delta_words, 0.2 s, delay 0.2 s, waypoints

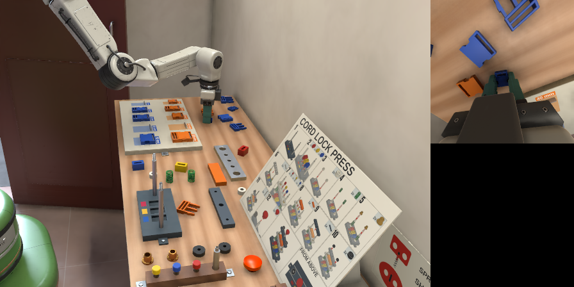R 6 667 1443, 0 100 0, -7 0 -100, 28. Base. Camera 681, 3 47 88, 100 -6 0

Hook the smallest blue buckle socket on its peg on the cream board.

R up 15 tipaway 0 close 7 B500500500
